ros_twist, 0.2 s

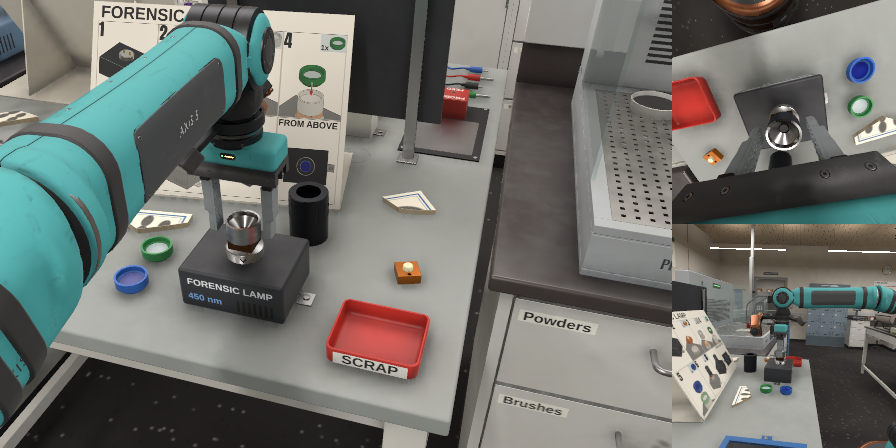R 599 282 106, 0 -1 -100, -38 92 0, 60. Camera 156 -203 561, 65 50 -57, 62 -79 2

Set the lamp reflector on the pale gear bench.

twist: {linear: {x: 0.000, y: -0.004, z: -0.002}, angular: {x: 0.00, y: 0.00, z: 0.00}}
gripper: {position: 0.025}
